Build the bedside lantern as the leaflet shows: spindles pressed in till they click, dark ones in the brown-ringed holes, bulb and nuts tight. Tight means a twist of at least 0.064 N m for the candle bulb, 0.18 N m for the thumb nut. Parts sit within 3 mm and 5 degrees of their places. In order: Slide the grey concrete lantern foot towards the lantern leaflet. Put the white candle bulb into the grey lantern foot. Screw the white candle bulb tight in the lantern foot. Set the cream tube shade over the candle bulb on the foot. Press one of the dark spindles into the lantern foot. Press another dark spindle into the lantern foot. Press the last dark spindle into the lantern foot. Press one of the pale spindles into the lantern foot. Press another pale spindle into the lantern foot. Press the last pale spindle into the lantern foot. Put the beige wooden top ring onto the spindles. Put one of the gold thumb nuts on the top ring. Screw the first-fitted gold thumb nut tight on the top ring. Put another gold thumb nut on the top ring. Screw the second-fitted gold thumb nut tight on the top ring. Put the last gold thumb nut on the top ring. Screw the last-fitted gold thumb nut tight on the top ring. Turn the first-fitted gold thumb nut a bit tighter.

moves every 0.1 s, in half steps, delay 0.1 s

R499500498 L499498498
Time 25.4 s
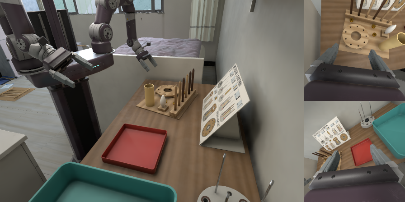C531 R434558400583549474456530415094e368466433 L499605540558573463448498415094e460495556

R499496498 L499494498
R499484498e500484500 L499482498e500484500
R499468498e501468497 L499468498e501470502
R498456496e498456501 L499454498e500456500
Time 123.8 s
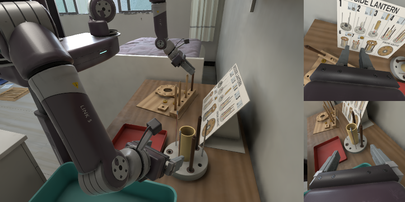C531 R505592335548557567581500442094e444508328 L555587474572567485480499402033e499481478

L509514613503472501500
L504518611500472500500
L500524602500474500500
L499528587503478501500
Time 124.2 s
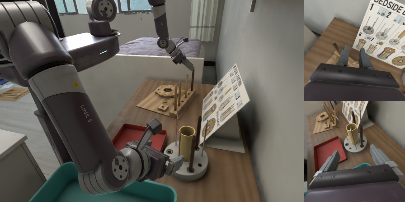C531 R505592335548557567581500442094e444508328 L558590497574568499499499400033e498485488

L507530565503484501500
L512530543
L508518523500494500500
hold
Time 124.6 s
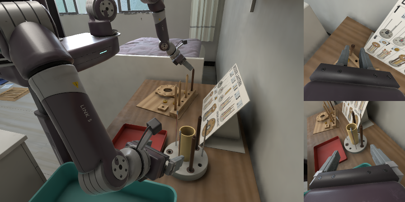C531 R505592335548557567581500442094e444508328 L560597512573568507510499400033e498493494

hold
L496498500
L500502500502500499494
L516518501
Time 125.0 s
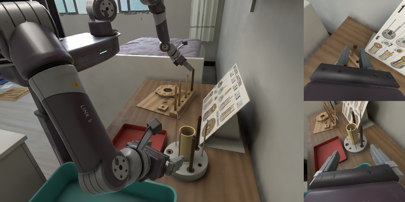C531 R505592335548557567581500442094e444508328 L561598513573568508511499401033e498494494

L531532501
L531532501
L521522499
L509508500
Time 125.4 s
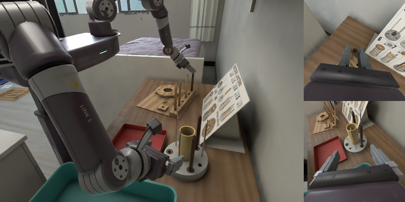C531 R505592335547557567581500442094e444508328 L566604513573568508511500401027e501501493

hold
L496496500
L497498499500500500474
hold
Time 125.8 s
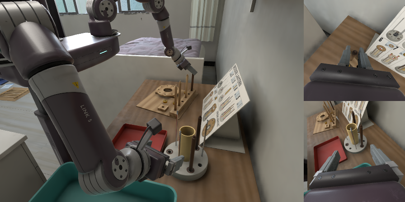C531 R505592335548557567581500442094e444508328 L567605513573568508511500401027e502502493

hold
L497498499
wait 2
L498480501
L498462501
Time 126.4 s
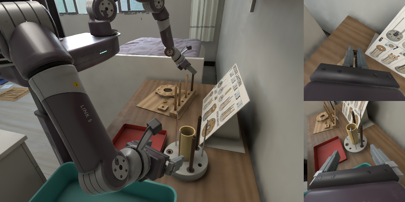C531 R505592335547557567581500442094e444508328 L567605513573568508511500401012e502503493

L497444499
L495436494500502500500
L493450461500506500500
L488472424500512500500
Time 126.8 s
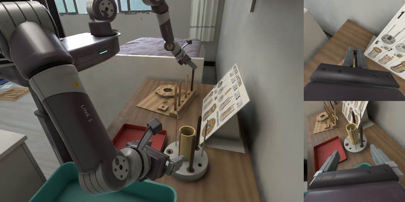C531 R505592335547557567581500442094e444508328 L567595513573568508511500401012e501493492

L482488396499518498500
L476494385497522499500
L473498382498524501500
L469498384500526500500
